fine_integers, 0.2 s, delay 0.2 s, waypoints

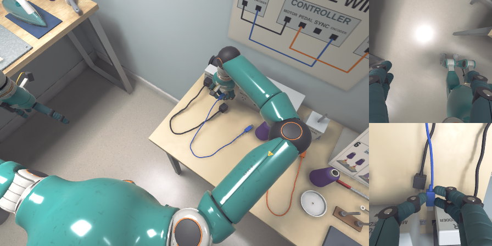R 606 -235 84, 5 0 -100, 38 92 2, 10, tips 0 -14 144, 12 14 146, -12 12 146. L 304 318 247, 0 0 -100, 0 -100 0, 126, tips 0 75 145, 12 -74 147, -12 -74 147. Base. Camera 127 -234 807, 40 15 -90, 24 -97 -6
60604,-23545,8434,6030,30289,137,969,0,-1370,14412,1151,1381,14593,-1152,1237,14620,30384,31796,24670,-31410,-3,4,12610,0,7515,14544,1151,-7406,14654,-1152,-7406,14654,0,0,0

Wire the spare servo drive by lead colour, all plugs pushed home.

63390,-20282,5806,4469,30544,378,0,0,824,13248,1151,-355,13847,-1152,-584,13791,30371,31769,24694,-31417,0,-8,12610,0,7515,14544,1152,-7406,14654,-1151,-7406,14654,-7,-1,1
